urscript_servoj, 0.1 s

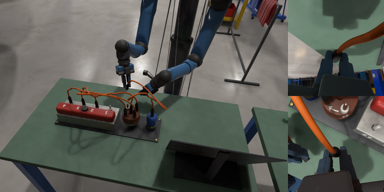R joints -1 19 107 14 -108 -41, 579 -152 191, 29 24 -93, 75 -66 6, 17. L joints -21 17 86 36 -91 97, 502 -83 96, -4 -61 -79, 95 -26 15, 16. Torso joints 786. Base. Camera 1336 244 930, -67 -25 -70, -38 92 3
servoj([-0.0221, 0.3397, 1.8589, 0.2506, -1.8808, -0.7241]) # right
rq_move(210) # right
servoj([-0.3625, 0.3034, 1.5010, 0.6225, -1.5817, 1.6909]) # left
rq_move(213) # left
set_torso([0.786])
set_base([0.000, 0.000, 0.0000])

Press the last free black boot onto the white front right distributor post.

servoj([0.0236, 0.3510, 1.8367, 0.2376, -1.8372, -0.6114]) # right
rq_move(255) # right
servoj([-0.4201, 0.3631, 1.5535, 0.4548, -1.6456, 1.5413]) # left
rq_move(255) # left
set_base([0.000, 0.000, 0.0002])
